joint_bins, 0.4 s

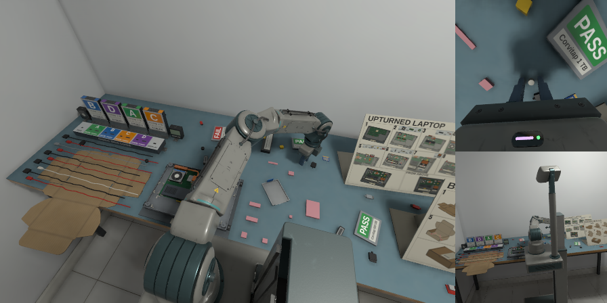R joints 91 82 -61 58 67 70 67, -231 -605 14, 0 0 -100, -50 -86 0, 27. Torso joints 561. Base. Head -74 49. Camera -56 74 770, 18 -64 -75, -96 -27 0

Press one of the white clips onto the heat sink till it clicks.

128 128 128 127 128 128 128 0 128 128 128 128 128 128
